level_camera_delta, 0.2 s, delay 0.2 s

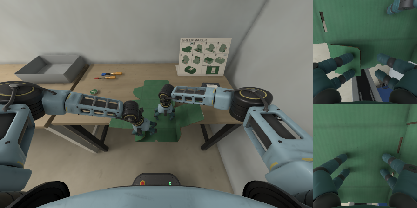R 50 588 355, 0 100 0, 100 0 -1, 70, tips 19 -43 129, 19 43 129, -19 43 129, -19 -43 129. L -52 569 240, 24 97 0, 97 -24 0, 40, tips 19 28 112, 19 -28 112, -19 -28 112, -19 28 112. Base. Head 0 52. Camera 603, 0 79 62, 100 0 0

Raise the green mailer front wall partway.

R501508500499500499499t500500500i500499501m500498500r500501500 L458448496499478502501t499500500i500500500m500500500r500499500 B500500500
